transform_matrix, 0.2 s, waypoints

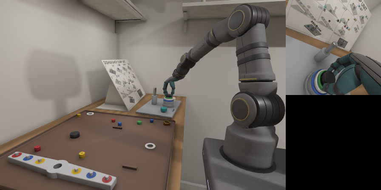R 350 -365 86, -1 0 -100, 77 -64 -1, 25, tips 11 19 104, 21 57 106, 5 58 106. Base. Camera 259 514 283, 26 -94 -23, -96 -27 3
matrix: 0.635 0.772 -0.006 0.350 0.772 -0.635 0.005 -0.365 0.000 -0.008 -1.000 0.086; gripper: 0.025; thumb: 0.011 0.019 0.104; index: 0.021 0.057 0.106; middle: 0.005 0.058 0.106
base: 0.000 0.000 0.000

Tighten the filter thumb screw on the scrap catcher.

matrix: 0.874 0.486 -0.004 0.350 0.486 -0.874 0.007 -0.363 0.000 -0.008 -1.000 0.085; gripper: 0.011; thumb: 0.015 0.032 0.101; index: 0.019 0.048 0.104; middle: 0.005 0.049 0.102
